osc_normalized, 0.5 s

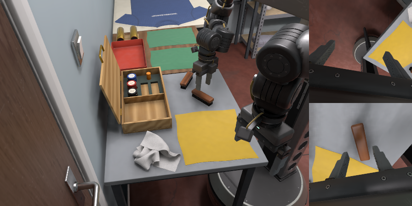R 301 -193 887, 6 3 -100, -97 -24 -7, 54. L 479 259 1036, 0 0 -100, 0 -100 0, 110. Camera 852 500 1553, -31 -69 -66, -89 46 -6

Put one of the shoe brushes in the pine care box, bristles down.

[0.008, -0.005, -0.305, -0.033, 0.087, 0.002, -0.05, 0.000, 0.000, 0.000, 0.000, 0.000, 0.000, -1.00]
